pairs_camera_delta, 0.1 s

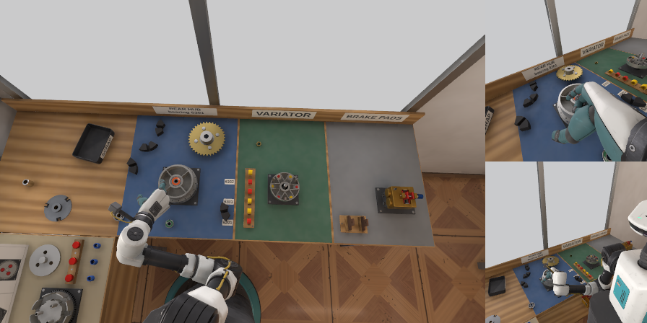R -318 97 969, -42 -28 86, 79 -58 20, 49, tips 15 3 125, 15 92 125, 6 44 75, -10 40 66, -21 39 60. Base. Camera 1074, 1 -32 -95

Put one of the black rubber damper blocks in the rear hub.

position x=-37 y=-23 z=+34 rotation rx=+2.0 ry=-2.4 rz=-2.3 grip=-15 thumb thumb_x=+0 thumb_y=+13 thumb_z=+0 index index_x=+0 index_y=-15 index_z=+0 middle middle_x=+0 middle_y=+0 middle_z=-2 ring ring_x=+0 ring_y=+1 ring_z=-1 little little_x=+0 little_y=+0 little_z=-1 | base forward=+0 left=+0 turn_left=+0.0
